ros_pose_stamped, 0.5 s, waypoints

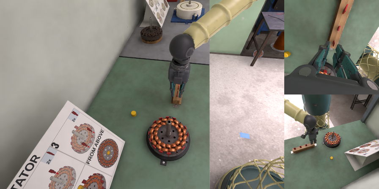R 696 16 93, 0 -1 -100, -92 -38 1, 20. Camera 499 455 640, 45 -47 -76, -79 -61 -9
pose: {position: {x: 0.6964, y: 0.0159, z: 0.0935}, orientation: {x: 0.832, y: -0.555, z: 0.001, w: 0.004}}
gripper: {position: 0.0203}

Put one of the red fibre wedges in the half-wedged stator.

pose: {position: {x: 0.6940, y: 0.0162, z: 0.0678}, orientation: {x: 0.830, y: -0.557, z: 0.001, w: 0.004}}
